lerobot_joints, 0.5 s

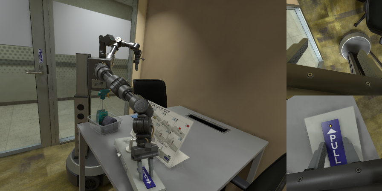R joints 81 70 -126 20 -46 24 -44, 342 -942 825, 11 -39 -92, -96 -27 0, 37. L joints -15 139 18 106 -70 43 129, 426 467 1132, 0 0 -100, 0 -100 0, 110. Torso joints 677. Base. Camera 199 -1449 1313, 18 95 -26, 98 -15 10
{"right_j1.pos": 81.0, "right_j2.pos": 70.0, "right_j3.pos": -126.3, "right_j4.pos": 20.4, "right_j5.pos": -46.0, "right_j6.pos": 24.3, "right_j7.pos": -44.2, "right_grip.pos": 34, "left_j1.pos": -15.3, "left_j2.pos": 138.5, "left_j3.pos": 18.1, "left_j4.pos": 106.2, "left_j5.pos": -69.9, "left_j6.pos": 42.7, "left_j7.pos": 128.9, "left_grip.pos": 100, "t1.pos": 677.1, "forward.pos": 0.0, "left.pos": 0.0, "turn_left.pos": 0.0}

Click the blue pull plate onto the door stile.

{"right_j1.pos": 80.7, "right_j2.pos": 69.7, "right_j3.pos": -126.8, "right_j4.pos": 19.6, "right_j5.pos": -45.8, "right_j6.pos": 25.2, "right_j7.pos": -44.0, "right_grip.pos": 47, "left_j1.pos": -15.4, "left_j2.pos": 138.5, "left_j3.pos": 18.1, "left_j4.pos": 106.3, "left_j5.pos": -69.8, "left_j6.pos": 42.7, "left_j7.pos": 129.0, "left_grip.pos": 100, "t1.pos": 677.8, "forward.pos": 0.0, "left.pos": 0.0, "turn_left.pos": 0.0}
